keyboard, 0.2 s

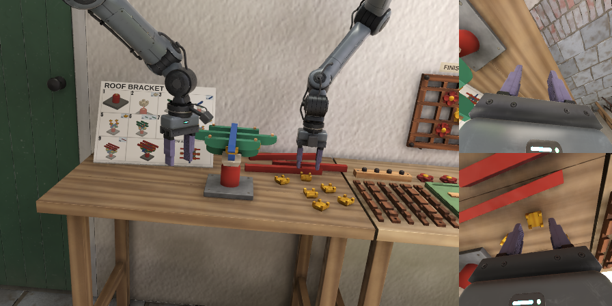R 301 451 1276, 0 100 0, 99 0 -11, 53. L -113 367 1022, 0 100 0, -71 0 -71, 53. Base. Camera 508, 2 32 95, 100 -7 0

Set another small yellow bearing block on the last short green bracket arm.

R> a1 f13 q1
